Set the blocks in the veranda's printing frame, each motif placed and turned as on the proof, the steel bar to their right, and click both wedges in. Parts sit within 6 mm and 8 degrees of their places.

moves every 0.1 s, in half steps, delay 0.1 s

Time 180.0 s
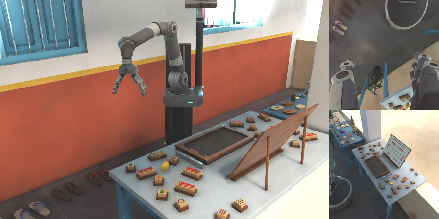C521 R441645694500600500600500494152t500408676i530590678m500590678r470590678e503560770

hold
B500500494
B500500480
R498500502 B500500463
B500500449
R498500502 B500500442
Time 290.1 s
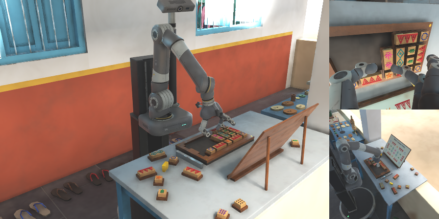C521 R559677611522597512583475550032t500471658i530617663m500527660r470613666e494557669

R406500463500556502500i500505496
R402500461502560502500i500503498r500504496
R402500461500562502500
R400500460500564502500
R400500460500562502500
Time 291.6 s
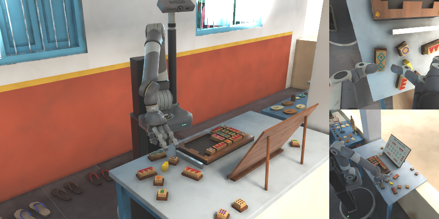C521 R487681582513597480550477417032t500471658i530625657m500527660r470624657e485557676

R496510497
R498502500
hold
hold
hold
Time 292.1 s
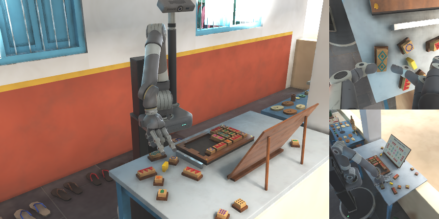C521 R485684581512597480548477415032t500471658i530625657m500527660r470624657e486557673

R500518502
R500536502
R500532500
R500518498t500504500m500496500
R502510500
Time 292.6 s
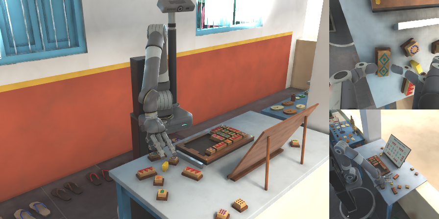C521 R485690581512597480548477415032t500471658i530625657m500527660r470624657e488557669

Rt500502499i500499501m500496499r500498502
Rt500502500i500500499m500497500r500501500
Rt500499500m500499500
Rt500501499i500499500m500497499r500499501
R500496500t500502498i500498501m500495497r500493506
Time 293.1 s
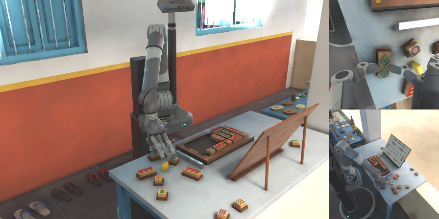C521 R486690581512597480548477416025t500474658i530621660m500523660r470625657e488557667

R500484500t500503498i500497503m500494497
R500470500t500504498i500496503m500492497r500492506
R508452503500494500500t500505498i500496503r500492506
R519442509500486502500i500495504m500491497r500492506
R535446513500474500500t500506498i500493505r500492505
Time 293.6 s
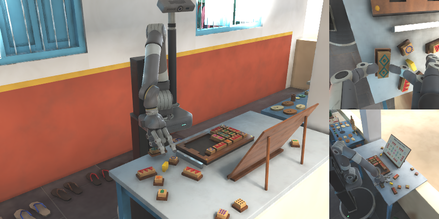C521 R487682582512597480551477417024t500474658i530614666m500522660r470615665e486557673

R552460519500464500500i500495503m500491496r500492505
R570480523500450500500r500492505
R585494529500440500500r500492505
R594500533502434500500r500492505
R600500538502430498500
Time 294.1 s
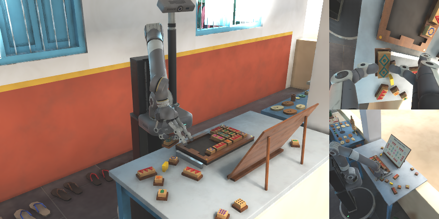C521 R505675588519597487582477448024t500474658i530603674m500522660r470603673e483557682

R602500538500428498500
R602500536500426498500
R604500536502426498500
R604500536502428498500
R598500535500432498500
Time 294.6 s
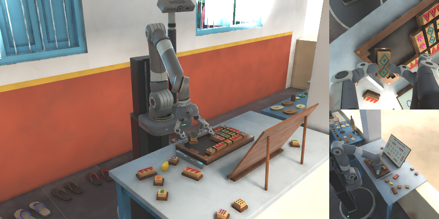C521 R534675599522597503597478513024t500474658i530602674m500522660r470598675e485557676

R591500532500436498500
R577500526502448498500
R562502520502458498500
R542512516500472498500
R525522509500484498500
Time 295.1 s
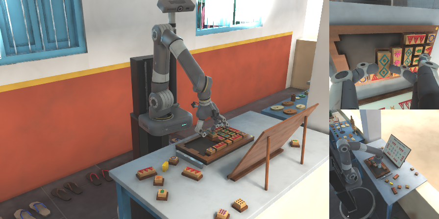C521 R555675607518597514577477559024t500474658i530602674m500522660r470598675e495557668

R512518504500492498500
R504508501
hold
hold
hold
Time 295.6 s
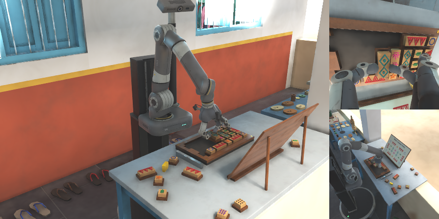C521 R557679608518597515574477563024t500474658i530602674m500522660r470598675e498557665

R500516500500500498500
R500532500502500498500
R498530500
R500520500
R502514500
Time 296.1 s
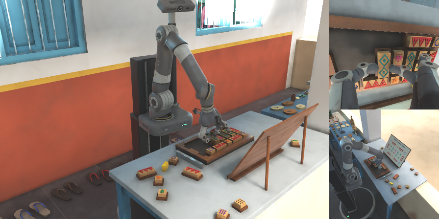C521 R557684608518597516574476563024t500474658i530602674m500522660r470598675e500558663

R506514501
R504510499
hold
hold
Rt500504498i500505497m500493496
R500502500t500501500i500502499m500497499
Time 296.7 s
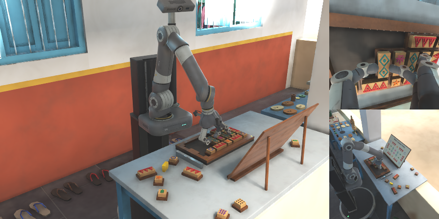C521 R558687608518597516574476563024t500474658i530602674m500522660r470598675e502558661

R500500500t500499500i500501500m500501500
R500496498t500497500i500499501m500502500
R500484500t500496500m500504500
R502470500i500501499m500504500r500502499
R510460501500502500500t500499500i500509494r500514492
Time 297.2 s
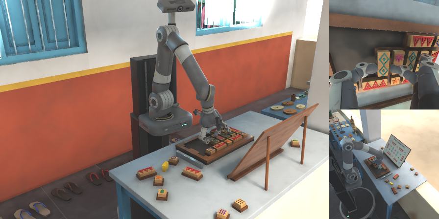C521 R558684608519597516574476563029t500472658i530602674m500524660r470598675e501558662

R522460501500506500500i500516489r500519487
R542474500500510500500i500515490r500518488
R561492500500514500500i500516488r500510492
R581502499500518500500
R597502499500522500500i500509492r500505496
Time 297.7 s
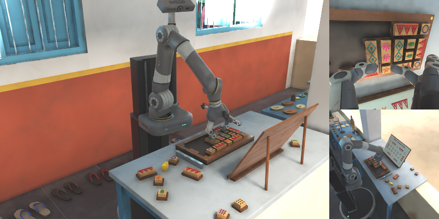C521 R570678608520597514579476556032t500471658i530617663m500526660r470616664e501558663

R607500500500526500500r500505496
R613500501500526500500i500504497r500505496
R617500500498526498500i500505496r500505496e564520486
R617500500498528498500i500504496r500504496
R617498501498528498500
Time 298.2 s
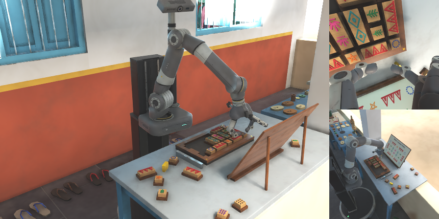C521 R601678607521597509591477534032t500471658i530625657m500526661r470622660e517562657

R617498500498528498500r500504497
R617500498498526498500i500503497r500503497
R617500498498526498500i500505496r500504496
R617500500498528498500r500502498
R615500499498528498500i500503497r500501499
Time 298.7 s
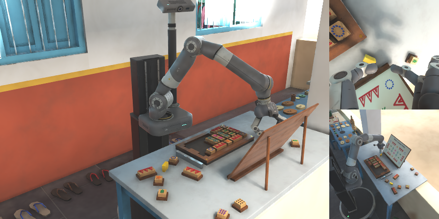C521 R633677607522597502597477509032t500471658i530624658m500526661r470624657e538572654

R611500499498526498500
R603502498498524498500e574560506
R587506498498520498500e564558505
R569514499498516498500e550552501
R545524496499510496500e534538499
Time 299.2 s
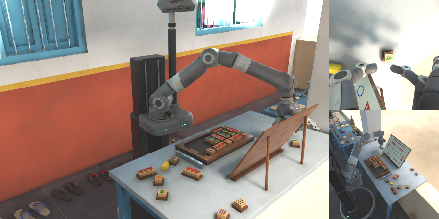C521 R661679607522598497597478487032t500471658i530625656m500526661r470625657e559588654

R527528497501506496500
R512518500
R504508499
hold
hold
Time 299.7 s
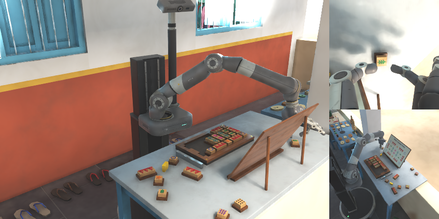C521 R666684607523597496596477483032t500471658i530625656m500526661r470625657e565595654

hold
R498518500
R498536500
R500536498
R498520500t500504500m500495500
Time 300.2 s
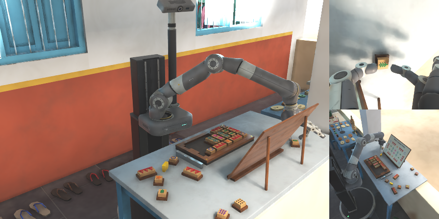C521 R666689607523597496596477483032t500471658i530625656m500526661r470625657e565596653

R498508500t500505500
R500502500m500494500
Rt500504500m500499500
Rt500500499i500498501m500496498r500499501
Rt500501498i500494505m500494497r500494505
R500498500i500493506r500493506
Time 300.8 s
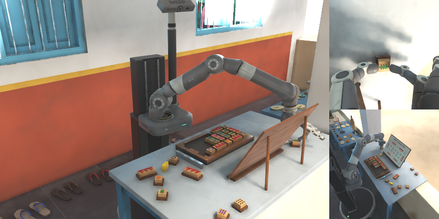C521 R666690607523597496596476483025t500474658i530624657m500523660r470624657e566596653

R500486500t500503499r500492506
R498468500i500493505r500492506
R490450501500498500500t500504499i500492506m500494498r500492506
R477442503500496500500t500505498i500492506m500493497r500492505
R461446507500492500500i500492505m500492497r500492505
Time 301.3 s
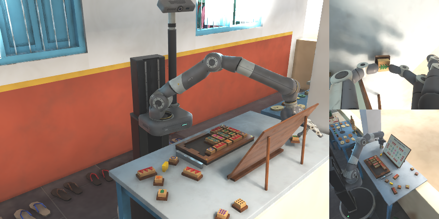C521 R665683607523597496596476484025t500474658i530613666m500522660r470613666e564594654

R444456511500488502500t500506497i500492505m500491496r500492505
R424476512500484502500i500492505r500492505
R408492512500480502500i500492505r500492504
R396500508500476500500i500492504r500492504
R388500507502476500500
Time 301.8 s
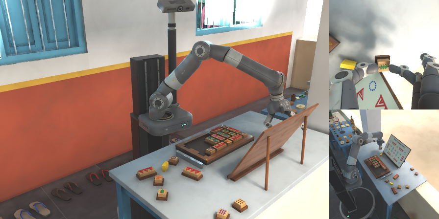C521 R645675610524597499597476499024t500474658i530602673m500522660r470600673e549578656

R386500505502476502500i500496502r500496502
R389498501500476502500i500497501
R389500497502476502500
R388500493501476504500
R389500487501476504500
